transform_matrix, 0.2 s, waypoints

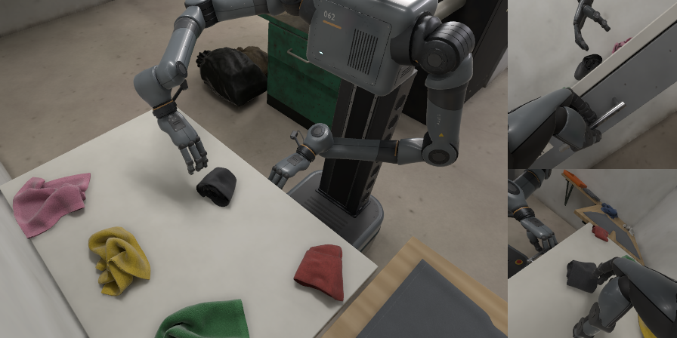R 556 -177 215, -1 0 -100, 7 100 0, 83, tips 17 -3 124, 28 97 125, 6 96 125, -17 97 121. L 371 -18 40, 48 -2 -88, -88 2 -48, 6, tips 17 -35 123, 24 -57 125, 6 -57 125, -14 -60 121. Base. Camera 941 459 953, -47 -47 -74, -71 71 0
right matrix: -0.998 0.068 -0.007 0.556 0.068 0.998 -0.002 -0.177 0.006 -0.002 -1.000 0.215; gripper: 0.083; thumb: 0.017 -0.003 0.124; index: 0.028 0.097 0.125; middle: 0.006 0.096 0.125; ring: -0.017 0.097 0.121
left matrix: -0.029 -0.876 0.481 0.371 -1.000 0.023 -0.019 -0.018 0.005 -0.481 -0.877 0.040; gripper: 0.006; thumb: 0.017 -0.035 0.123; index: 0.024 -0.057 0.125; middle: 0.006 -0.057 0.125; ring: -0.014 -0.060 0.121
base: 0.000 0.000 0.000

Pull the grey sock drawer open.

left gripper: 0.000; thumb: 0.017 -0.039 0.123; index: 0.023 -0.051 0.124; middle: 0.006 -0.052 0.125; ring: -0.014 -0.056 0.121
